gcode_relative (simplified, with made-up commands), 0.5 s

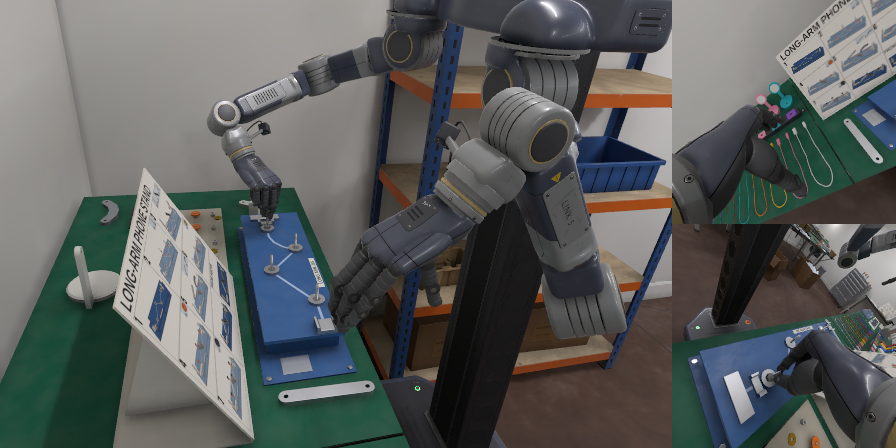R 395 -211 94, -3 5 -100, -60 79 6, 0, tips 15 37 125, 16 54 126, 7 44 68, -10 41 61, -22 40 55. L 337 398 279, 0 0 -100, -100 0 0, 96, tips 15 12 123, 21 -106 124, 4 -106 125, -13 -107 122, -28 -104 102. Base. Camera 528 809 613, -25 -85 -47, -97 25 6

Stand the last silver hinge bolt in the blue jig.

T1 G91 G1 X0.0 Y-0.1 Z-1.5 A0.0 B0.0 C0.0 S1.2
T1 M100 (thumb) -0.7 -10.1 2.7
T1 M100 (index) -1.2 10.7 2.2
